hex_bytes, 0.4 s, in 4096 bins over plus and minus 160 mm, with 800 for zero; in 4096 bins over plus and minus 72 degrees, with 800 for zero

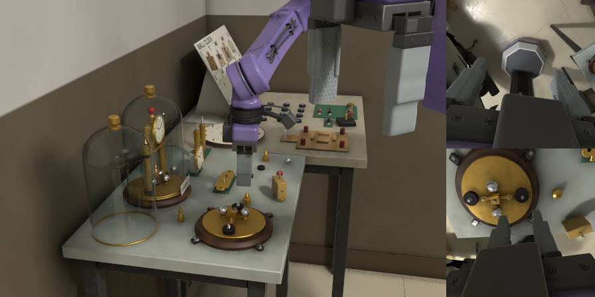R 36 446 956, -3 100 0, 10 0 100, 33. L 121 137 446, 0 100 0, -44 0 90, 94. Base. Camera 551, -1 37 93, 100 2 0

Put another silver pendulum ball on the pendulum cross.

896CAC7AD81D8456F1A57800800800800800800000800800800
